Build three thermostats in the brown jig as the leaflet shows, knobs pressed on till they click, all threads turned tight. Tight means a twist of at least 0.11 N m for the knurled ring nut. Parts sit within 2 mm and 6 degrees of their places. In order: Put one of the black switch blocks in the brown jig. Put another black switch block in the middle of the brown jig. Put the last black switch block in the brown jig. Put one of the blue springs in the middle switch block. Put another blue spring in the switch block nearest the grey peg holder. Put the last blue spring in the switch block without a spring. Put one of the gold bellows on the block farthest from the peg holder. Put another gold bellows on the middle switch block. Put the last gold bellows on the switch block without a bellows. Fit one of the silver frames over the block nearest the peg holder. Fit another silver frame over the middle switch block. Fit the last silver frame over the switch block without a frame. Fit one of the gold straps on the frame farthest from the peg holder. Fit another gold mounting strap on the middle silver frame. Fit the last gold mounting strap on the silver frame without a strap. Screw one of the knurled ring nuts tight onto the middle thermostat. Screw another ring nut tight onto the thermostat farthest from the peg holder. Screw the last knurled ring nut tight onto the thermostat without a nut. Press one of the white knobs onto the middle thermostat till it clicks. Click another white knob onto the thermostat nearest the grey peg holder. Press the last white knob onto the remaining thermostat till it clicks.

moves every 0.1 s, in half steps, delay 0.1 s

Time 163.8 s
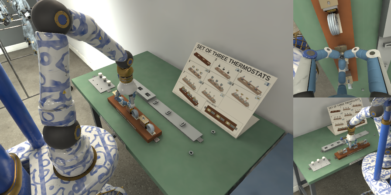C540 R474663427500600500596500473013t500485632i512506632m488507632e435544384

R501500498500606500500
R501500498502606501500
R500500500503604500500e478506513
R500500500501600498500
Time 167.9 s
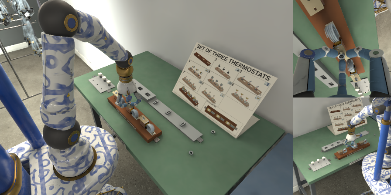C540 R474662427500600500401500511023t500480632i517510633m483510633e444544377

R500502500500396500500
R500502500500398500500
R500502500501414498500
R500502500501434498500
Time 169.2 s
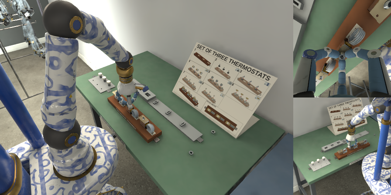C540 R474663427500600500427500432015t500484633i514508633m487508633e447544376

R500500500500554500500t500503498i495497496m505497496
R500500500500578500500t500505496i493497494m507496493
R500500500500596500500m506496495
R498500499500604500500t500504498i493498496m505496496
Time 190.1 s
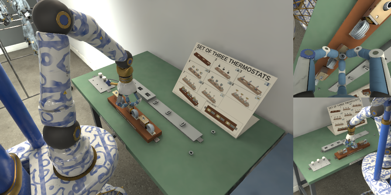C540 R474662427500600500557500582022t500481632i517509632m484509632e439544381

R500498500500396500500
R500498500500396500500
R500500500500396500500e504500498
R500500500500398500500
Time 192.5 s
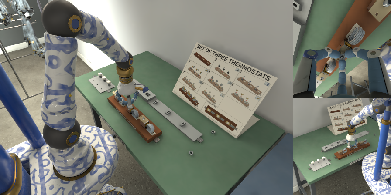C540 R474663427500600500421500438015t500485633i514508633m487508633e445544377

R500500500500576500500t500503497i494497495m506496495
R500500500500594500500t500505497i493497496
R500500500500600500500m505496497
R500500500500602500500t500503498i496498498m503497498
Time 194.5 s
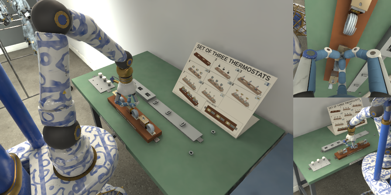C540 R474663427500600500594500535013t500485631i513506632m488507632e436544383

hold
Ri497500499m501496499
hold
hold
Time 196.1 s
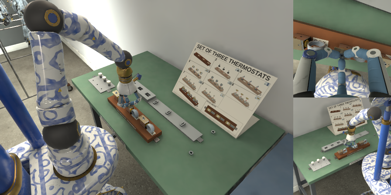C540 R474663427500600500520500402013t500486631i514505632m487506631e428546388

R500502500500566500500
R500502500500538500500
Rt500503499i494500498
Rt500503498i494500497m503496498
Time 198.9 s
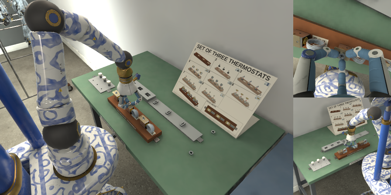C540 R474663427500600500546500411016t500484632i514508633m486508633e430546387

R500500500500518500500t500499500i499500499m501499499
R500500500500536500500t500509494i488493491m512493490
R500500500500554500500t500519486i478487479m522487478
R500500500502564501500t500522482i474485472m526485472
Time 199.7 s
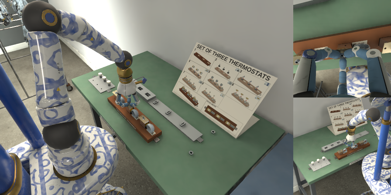C540 R474663427500600500490500401012t500485632i514506632m491508631e425547390

R501500498500502500500
hold
Rt500518486i476489478m520486480
Rt500506496i490495494m508494494
Rt500499500i500500501m500500501
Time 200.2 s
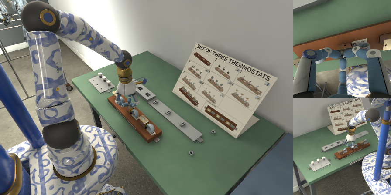C540 R474663427500600500488500401012t500485632i514506632m491508632e425547390

Rt500498500i501501500m499501500
Rt500498500i502501500m498501500
Rt500497500i503502500m498501499
Rt500496500i503502500m497502500
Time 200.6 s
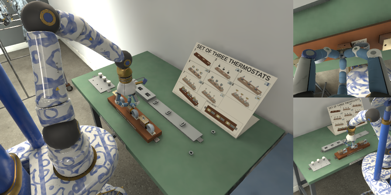C540 R474663427500600500488500401016t500483632i515506632m489509632e425547390

Rt500498500
Rm497502500
Ri500501500m497500500
Ri499501500
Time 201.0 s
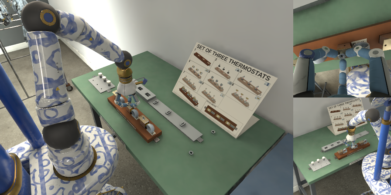C540 R474663427500600500488500401022t500481632i517508632m485510632e425547391

Rt500500501i499502500m498499501
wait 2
R507480495500494500500t500496500i503502500m496502500
R515464486500482500500
R536470468500458500500
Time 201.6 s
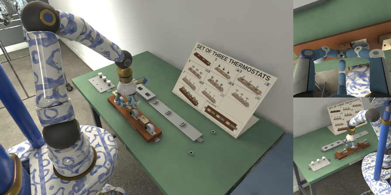C540 R475660427500600500492500400026t500478633i518511632m482511633e426545387

R556486451500438500500
R565498443499428502500
R569502438497422500500
R568504440498422499500
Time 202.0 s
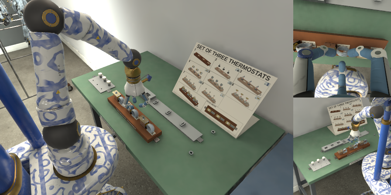C540 R487658416499600500538501407030t500477633i519511632m480512633e436544382

R568506440498422499500
R567506439498422499500
R568506440498422499500
R568506440500422500500e544512504
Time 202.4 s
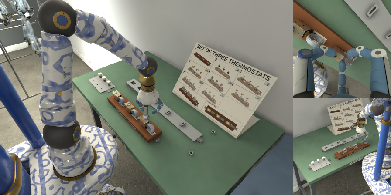C540 R502659403500600500582500443030t500477633i520511632m480512633e445545381

R568508440500422500500
R568506440498422499500
R568506437498422499500
R567506439498422499500
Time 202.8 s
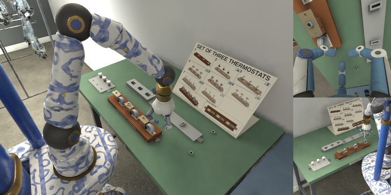C540 R517660391499600500600501498030t500477633i520511632m480512633e456548381

R567506441498422499500
R567508441500422500500
R567510441500424500500
R564516442498424499500
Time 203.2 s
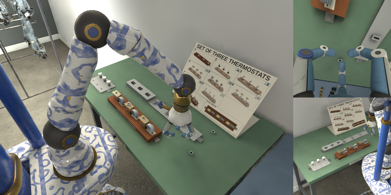C540 R531662378499600500584501554030t500477633i520511632m480512633e469552376

R557526446498430499500
R537536466501456498500
R513540488501484498500e527520502
R501526498498496499500
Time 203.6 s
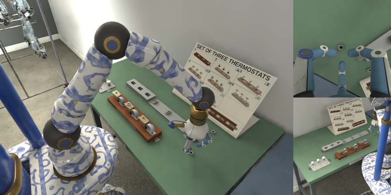C540 R542668369499600500556500583030t500477633i520512632m480512633e479557373

hold
R500500500
hold
R500502500
R498510499
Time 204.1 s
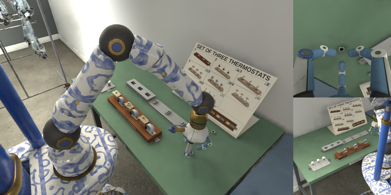C540 R542670369500600500555501583030t500477633i520512632m480512633e479558374

R497520497
R498530499
R498532499
R500526500
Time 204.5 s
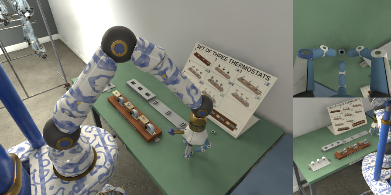C540 R542675369499600500555501583030t500477633i520512632m480512633e482560374

R500516500
R500510500
hold
Rt500504500i498499500m502499500
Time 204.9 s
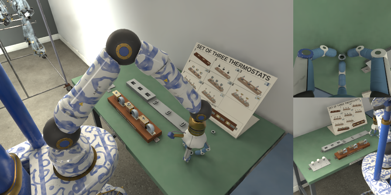C540 R542678369500600500555501583030t500477632i519511632m480512632e483561374

Rt500506500i496498500m504498500
hold
Rt500504501i496498501m504498501
Ri497498501m504498501
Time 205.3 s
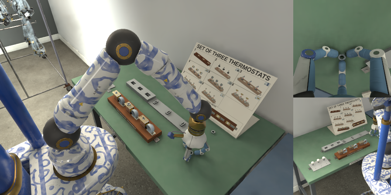C540 R542679369500600500555501583021t500482632i516510632m483510632e483561374

Rt500503500i496498500m504498500
Rt500504500i496497500m504497500
Rt500499500i500499500m500499500
Rt500500499i498498498m503498498
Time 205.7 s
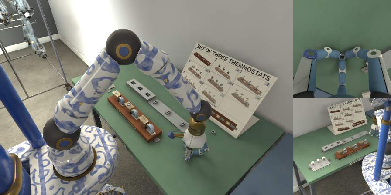C540 R542678369500600500555500583014t500485633i513508633m486508633e483561374

Rt500502498i496497497m504497497
Ri496498497m504498497
Ri496498498m504498498
R500500500
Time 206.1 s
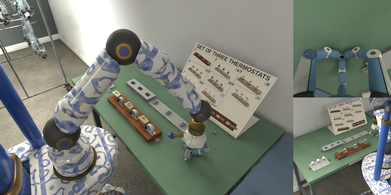C540 R542679369500600500555501583014t500485632i513507632m487507632e483561374

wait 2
R500492500
R499482502500498500500
R492474506500488500500
R484472512500474500500
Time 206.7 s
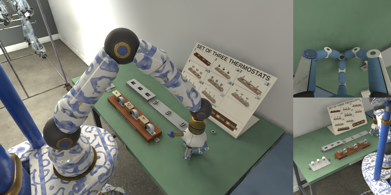C540 R541675369500600500552501585014t500485632i513507632m487507632e481559374

R470470522500454500500
R458472530500438500500
R453474533500430500500
R451478535500428500500
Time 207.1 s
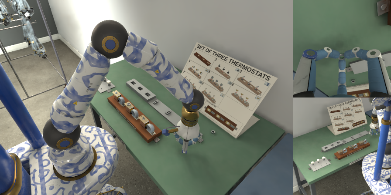C540 R533669375501600500512500599014t500485632i513507632m487507632e473553371

R451480535500426503500
R451482535500426503500
R453482536500428500500
R453480536500428500500
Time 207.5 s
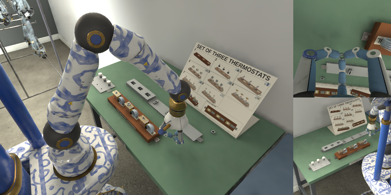C540 R522665382501600500457501590014t500485632i513507632m487507632e465548368

R451480535502428501500
R451482535502426501500
R451482535500426500500
R452482537499426502500
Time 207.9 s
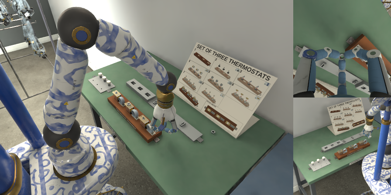C540 R512661390501600500416501555014t500485632i513507632m487507632e457544366

R452482537499426502500
R451482535502428501500
R451482535502428501500
R451482535500426500500
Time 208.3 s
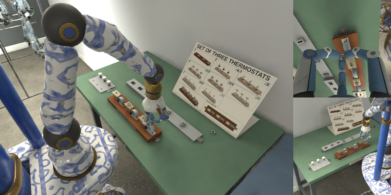C540 R501658397501600500400501502014t500485632i513507632m487507632e450542364

R451488535500428500500
R457494531502436501500
R470508522502454501500
R485520511502476501500
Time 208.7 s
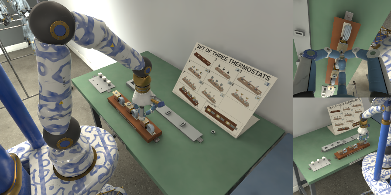C540 R492657403501600500410501457014t500485632i513507632m487507632e446541364

R495516503
R499506502
R500500500500500500500
hold
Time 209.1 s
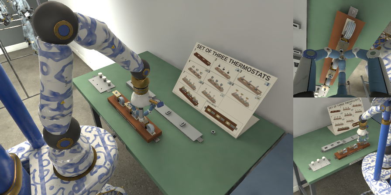C540 R491659404500600500412500453014t500485632i513507632m487507632e447541364

R500502500
R504510498
R508516499
R506512500
R503504500
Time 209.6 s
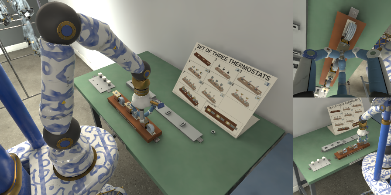C540 R492661404500600500412500453014t500485632i513507632m487507632e449542365

hold
hold
hold
R500500500
R500502500
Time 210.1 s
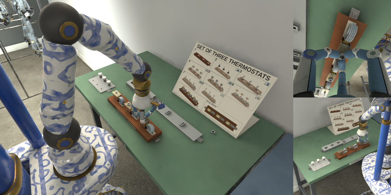C540 R492661404500600500412500453014t500485632i513507632m487507632e449542365

R500504500
R500504500
R500504500
hold
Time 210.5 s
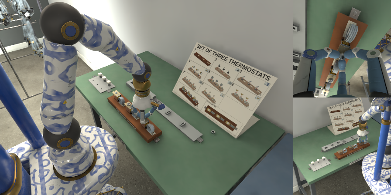C540 R492662404500600500412500453014t500485632i513507632m487507632e450542366

R500502500
hold
hold
R500500500500526500500t500504498i495498497m504496497
R500500500500556500500t500505497i494497496m505496496
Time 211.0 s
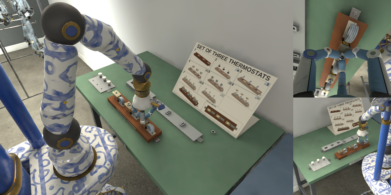C540 R492663404500600500410500455014t500485632i513507632m487507632e450542366

R498500499499582502500m506496496
R498500499499598502500
R500500500500604500500
R500500500500606500500
